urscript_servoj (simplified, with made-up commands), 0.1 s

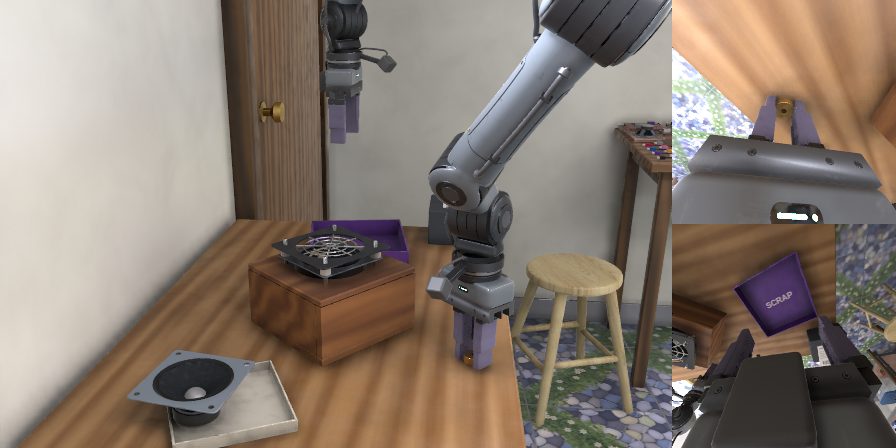R joints 85 9 -105 67 -73 1 149, 548 -58 244, 0 0 -100, 0 -100 0, 94. L joints 36 61 -94 100 -40 -30 -15, 261 340 15, -1 0 -100, 76 -65 -1, 25. Torso joints 608. Base. Camera 219 1211 508, 25 -91 -33, -97 -26 -2
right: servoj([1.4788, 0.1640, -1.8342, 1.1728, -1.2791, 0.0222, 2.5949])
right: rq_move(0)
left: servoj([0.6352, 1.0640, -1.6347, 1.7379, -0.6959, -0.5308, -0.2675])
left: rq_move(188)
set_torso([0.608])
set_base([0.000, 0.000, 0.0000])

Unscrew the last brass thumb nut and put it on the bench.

left: servoj([0.6348, 1.0637, -1.6344, 1.7377, -0.6951, -0.5310, -0.2665])
left: rq_move(147)
